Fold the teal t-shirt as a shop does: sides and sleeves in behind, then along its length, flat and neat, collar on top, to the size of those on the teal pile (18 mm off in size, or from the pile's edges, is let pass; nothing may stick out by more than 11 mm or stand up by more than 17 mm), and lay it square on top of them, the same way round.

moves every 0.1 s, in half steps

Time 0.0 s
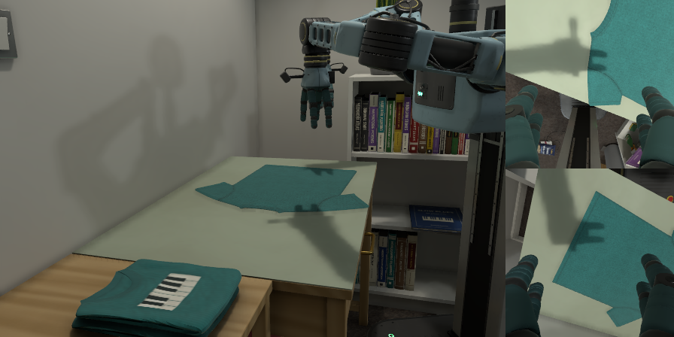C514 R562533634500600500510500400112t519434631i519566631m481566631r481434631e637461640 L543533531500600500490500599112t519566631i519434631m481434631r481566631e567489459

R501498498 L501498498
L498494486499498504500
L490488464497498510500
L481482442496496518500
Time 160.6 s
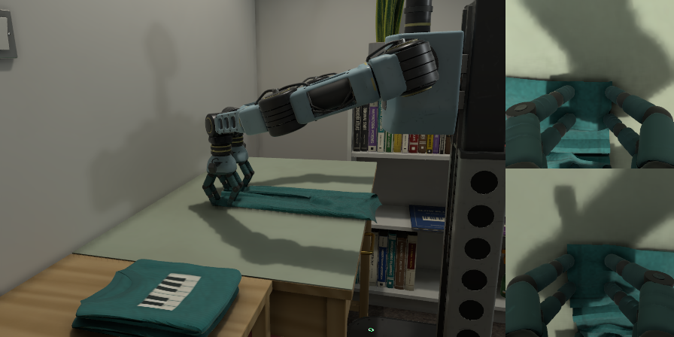C514 R486593585500600500596500471033t519475631i519524631m481525631r481475631e557522609 L478593552500600500403500525033t519525631i519475631m481475631r481525631e520523490

R508502499 L507500498
R511502499t500505500r500505500 L511500496t500495500i500506500m500504500r500494500
R512502497t500505500i500495500m500495500r500505500 L511502496t500495500i500506500m500504500r500494500
R512502497t500505500i500495500m500495500r500505500 L514502495t500495500i500506500m500504500r500494500
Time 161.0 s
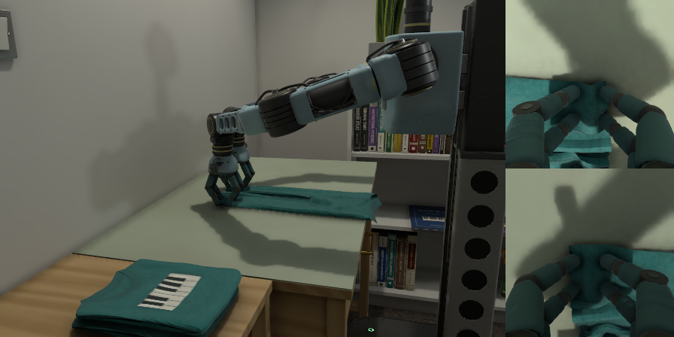C514 R487593585500600500596500471020t519482631i519518631m481520631r481480631e558522610 L479593552500600500403500526020t519518631i519482631m481480631r481518631e520523489

R514502495t500505500m500496500r500505500 L512500497t500495500i500506500m500504500r500494500
R512502497t500505500i500495500m500496500r500505500 L514500495t500495500i500506500m500504501r500494500
R512502497t500505500i500495500m500496500r500505500 L511500496t500495500i500506500m500504501r500494500
R512502497t500505500m500496501r500505500 L511502496t500495500i500506500m500504500r500494499
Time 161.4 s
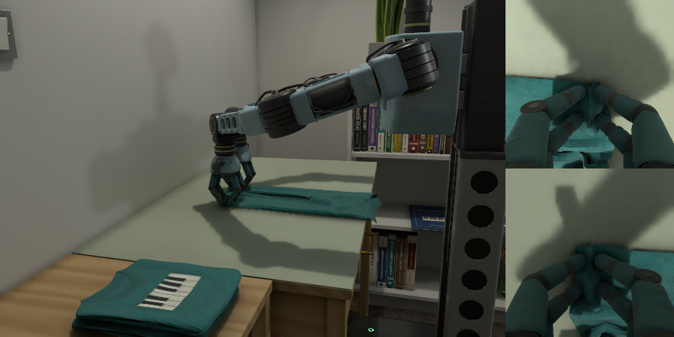C514 R489593584500600500596500471008t519488631i519513631m481515630r481485631e559522612 L481593551500600500403500526008t519512631i519488631m481486631r481512632e519523487

Rt500505500i500495500r500505500 L508502496t500495500i500506500m500505500r500493499
Rt500505500i500495500m500496500r500505500 Lt500495500i500506500m500505500r500494500
R506502499t500505500m500495500r500506500 Lt500495500i500506500m500505500r500494500
Rt500506500i500495500m500495500 L504502498t500494500i500507499m500505500r500493499
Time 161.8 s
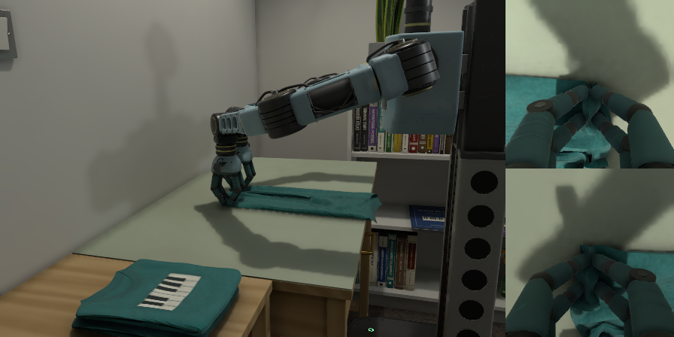C514 R489593584500600500596500471001t519493632i519510632m481512631r481486632e559523613 L481592551500600500403500525002t519509632i519491633m481488632r481509633e519523486

Rt500507499i500494500m500495500r500502499 Lt500498499i500503498m500506499r500496498
Rt500505499m500494500 Li500503498m500507499
Rt500503498i500497498m500493499 Lt500492496i500511495m500509496r500488495
R503504500t500510495i500487494m500489495r500513495 Lt500481491i500526486m500524487r500472485
Rt500520489i500472484m500475485r500529486 Lt500472484i500538473m500536475r500460472
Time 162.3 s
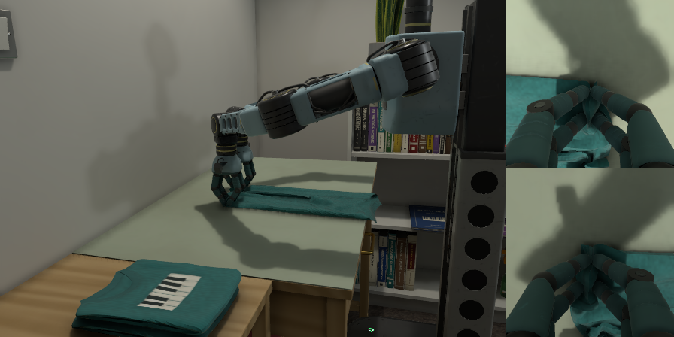C514 R490592584500600500596500471000t519494632i519510632m481509632r481486632e559523613 L482592551500600500403500525000t519508632i519492632m481491632r481509632e519523486

Rt500529482i500460471m500464473r500540474 Lt500470481i500542467m500539470r500458467
Rt500531479i500458467m500463471r500541471
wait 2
R512490497502500501500 L509488495500500503500
R523476493502500504500 L519476492501500506500
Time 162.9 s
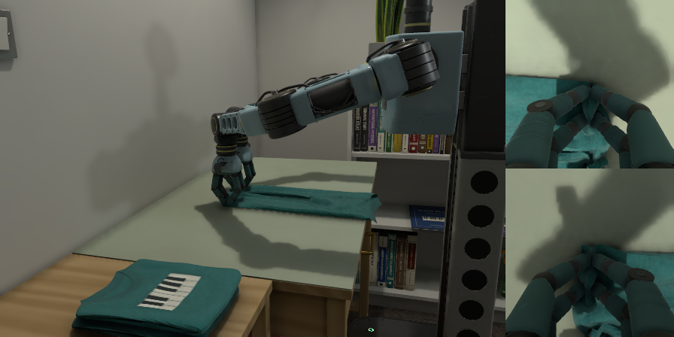C514 R490592584500600500596500471000t519494632i519510632m481507631r481488631e559523613 L482592551499600500403499525000t519508632i519492632m481491631r481508632e519523485

R534462489502500507500 L530462488502500507500
R539452485503500510500 L538454487504502508500
R545448484503500510500 L542448485504502511500
R549446483504502511500 L545446484504502511500
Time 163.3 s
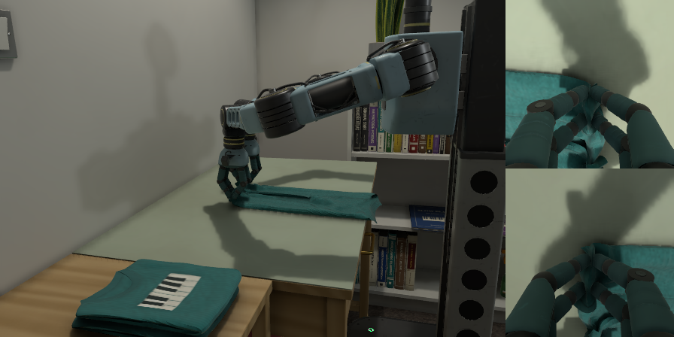C514 R495586582495600502596506471000t519494632i519510632m481507631r481488631e563521621 L487586549495600502404494526000t519508632i519492632m481491631r481508632e518521477

R552444482504502511500 L546442483503500512500
R553440481503502512500 L550440481503502512500
R556438480503500512500 L553438481503502512500
R560438478505500514500 L557438479505502514500
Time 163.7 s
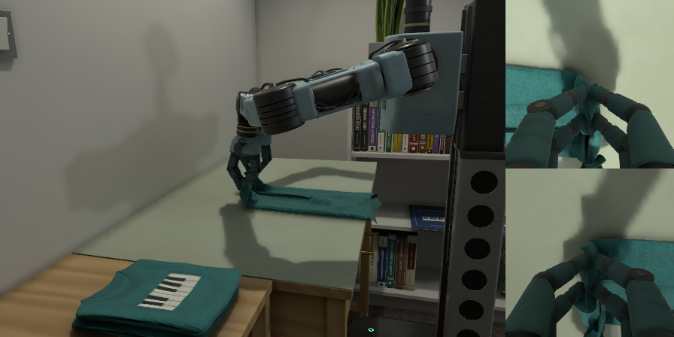C514 R503577579488599504595513470000t519494632i519510632m481507631r481488631e567518628 L494577547487599504405486526000t519508632i519492632m481491631r481508632e517518470

R563438478505500514500 L557438479505502514500
R563436478505500514500 L558438477505502514500
R563438478505500514500 L560438478505502514500
R563440478505502514500 L560440478503500515500
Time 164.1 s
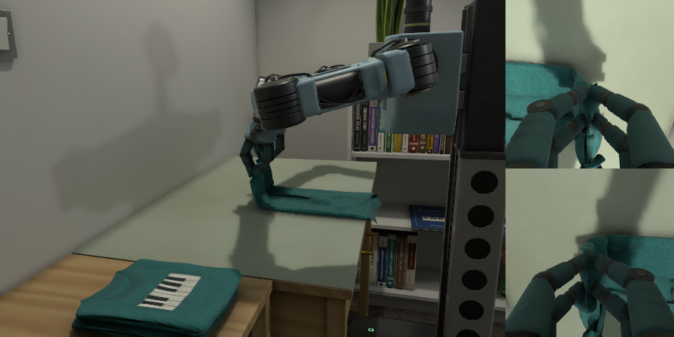C514 R512567576479598507593522471000t519494632i519510632m481507630r481488631e570515633 L503567543479598507406478527000t519508632i519492632m481491631r481508632e517515463

R563442478505502514500 L559442480503500515500
R561444477505502514500 L557444479503502515500
R560446478505500514500 L556448480503502512500
R559450480505500514500 L555452482503502512500
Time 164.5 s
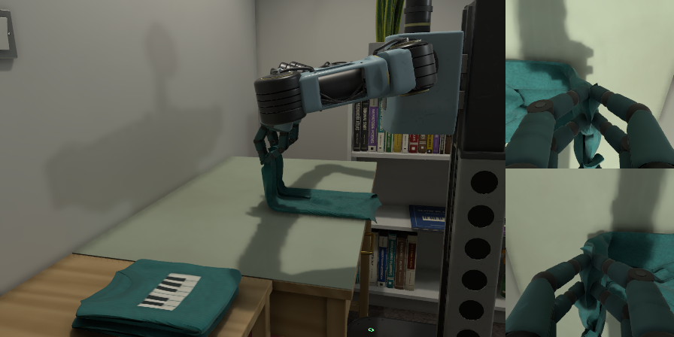C514 R522558572471595509591530471000t519494632i519509632m481507630r481488631e571512635 L512558540471595510409469527000t519508632i519492632m481491631r481508632e517512460

R555456482505500514500 L552456482503500512500
R552462482504502511500 L549462483503500512500
R548468481504502511500 L546468483501502511500
R545474482503502510500 L542476485503502510500
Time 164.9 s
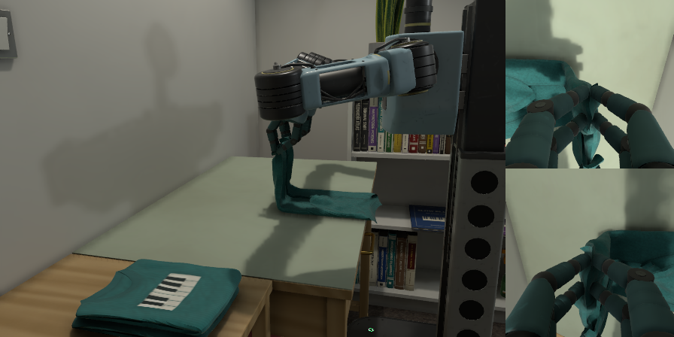C514 R530551569465593511588537471000t519494632i519509632m481506630r481488631e571509635 L520551537464593512411462527000t519508632i519492632m481492631r481508632e517510459

R539484485503500510500e494484495 L537484485503502510500
R534490489502500507500e496482499 L531490489501500508500
R523494493e495482496 L522494492501500506500
R514496495
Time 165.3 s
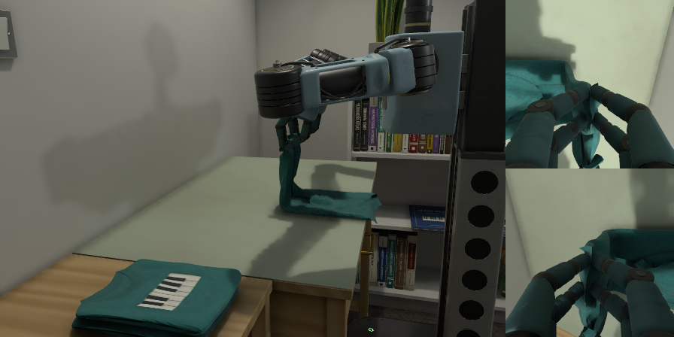C514 R536549567460591513586542471000t519494632i519509632m481506630r481488632e570507635 L525549535460591513413458527000t519508632i519492632m481492631r481508632e517509459

hold
hold
L503500500
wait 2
R503500500502500501500
L503500500
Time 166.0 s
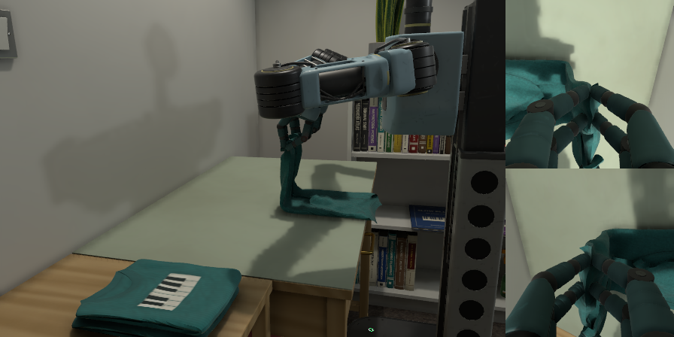C514 R536549567460591513586542471000t519494632i519509632m481506630r481488632e570506635 L525549535460591513413458527000t519508632i519492632m481492631r481508632e517509459

hold
hold
L503500500
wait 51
R500500500 L500500500
R497500500 L499500502 B498500500
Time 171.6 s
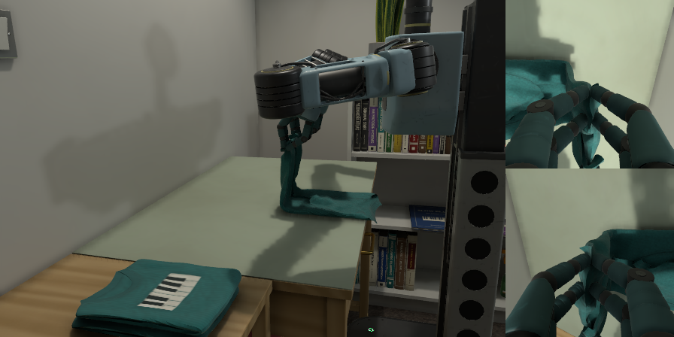C514 R536549567460591513586542472000t519494632i519509632m481506630r481488632e570506635 L525549535460591513413458527000t519508632i519492632m481492631r481508632e517509460

R496498502 L496500502 B497500500
R496498502 L496498502 B497500500
R493498502 L493498502 B496500500
R489500504 L489498504 B495500500
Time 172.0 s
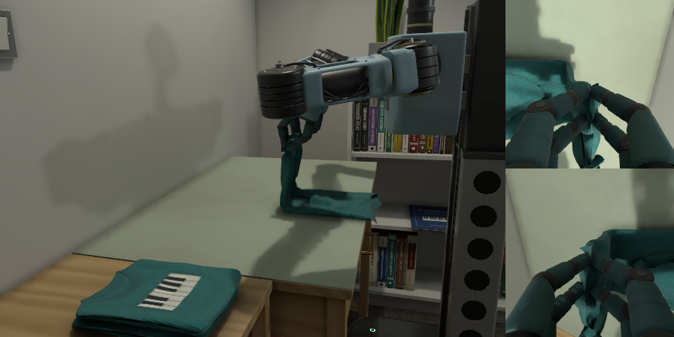C514 R536549567460591513586542472000t519494632i519509632m481506630r481488632e571506634 L526549535460591513413458527000t519508632i519492632m481492631r481508632e518509459

R488500503 L489498504 B494500500
R486498505 L488498506 B493501500
R484498505 L485500506 B492501500
R482498506 L482500506 B492500500
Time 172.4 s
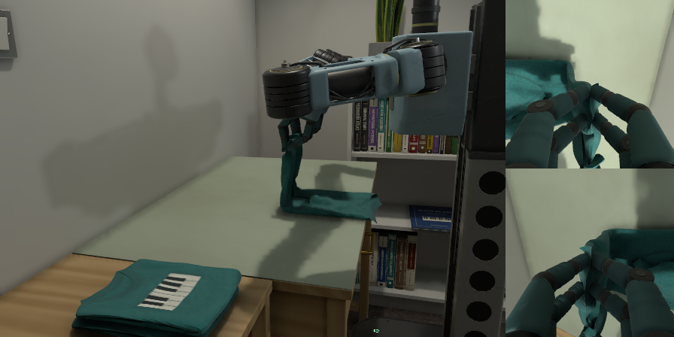C514 R537549567460591513586542472000t519494632i519509632m481506630r481488632e574506633 L526549535460591513413458527000t519508632i519492632m481492631r481508632e521509458

R479498507 L479500507 B491500500
R477500510 L478498508 B490500500
R477500510 L475498509 B490500499
R475498509 L474498508 B489500499
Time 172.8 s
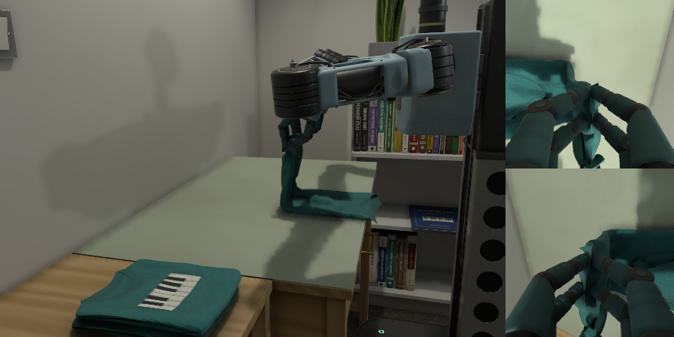C514 R537549567460591513586542471000t519494632i519509632m481506630r481488632e579506633 L526549535460591513413458527000t519508632i519492632m481492631r481508632e524509457

R473498509 L471500511 B488501500
R471498511 L471498511 B487501500
R470498509 L470498509 B487501500
R469500511 L469498511 B486500500
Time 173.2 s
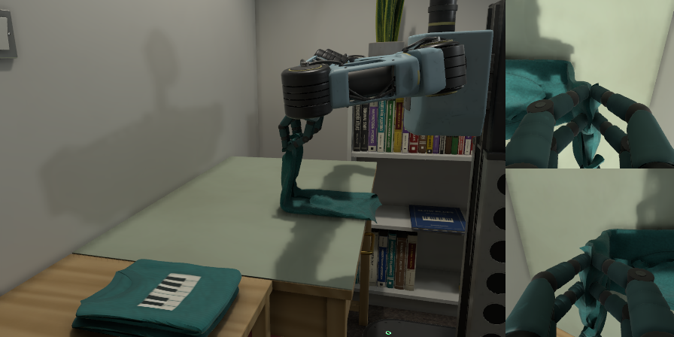C514 R537549567460591513586542471000t519494632i519509632m481506630r481488632e584506631 L526549535460591513413458527000t519508632i519492632m481492631r481508632e529509455

R466500511 L465498513 B486500500
R465498513 L465498513 B485501499
R465498513 L465498513 B485501499
R462498513 L463500512 B484500500
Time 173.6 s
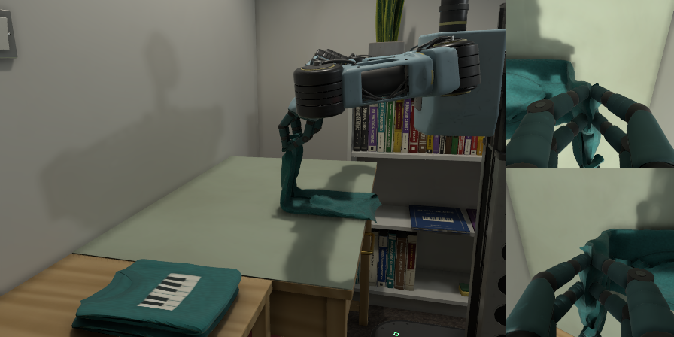C514 R537549567460591513586542471000t519494632i519509632m481506630r481488632e590506629 L526549535460591513413458527000t519508632i519492632m481492631r481508632e535509454

R462498513 L462500513 B484500500
R462500516 L461498515 B483501500
R461498515 L461498515 B483501500
R459498514 L459498514 B483501500
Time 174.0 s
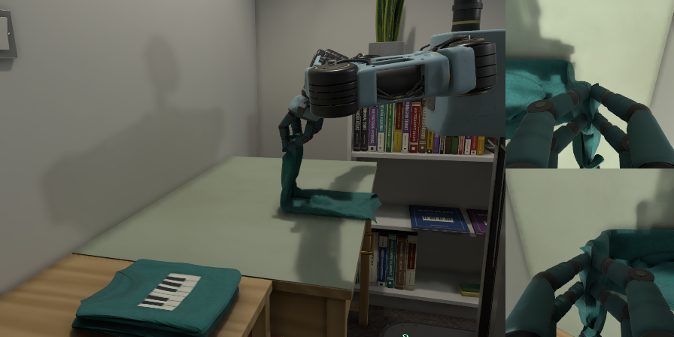C514 R537549567460591513586542471000t519494632i519509632m481506630r481488632e596506626 L526549535460591513413458527000t519508632i519492632m481492631r481508632e541509453

R458498515 L459498514 B483501499
R458500515 L458498515 B483501499
R458498515 L458498515 B482500500
R458498515 L459498516 B482500500
